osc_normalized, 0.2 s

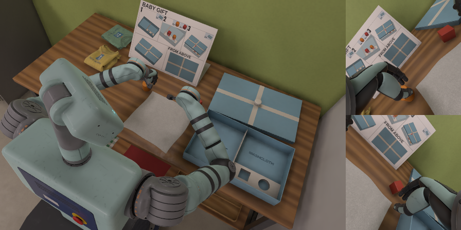R 556 -120 87, 0 0 -100, 100 -8 0, 19, tips 13 23 104, 18 54 105, 3 55 105. L 574 100 87, 0 0 -100, -100 8 0, 18, tips 13 -24 104, 18 -55 105, 4 -55 105. Base. Camera -87 -298 994, 51 21 -83, 47 -88 7

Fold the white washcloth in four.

[0.002, 0.010, -0.004, 0.000, 0.000, 0.000, 0.54, 0.000, 0.000, 0.000, 0.000, 0.000, 0.000, 0.000, 0.000, 0.000, 0.001, 0.006, -0.008, 0.000, 0.000, 0.000, 0.54, 0.000, 0.000, 0.000, 0.000, 0.000, 0.000, 0.000, 0.000, 0.000, 0.000, 0.000, 0.000]
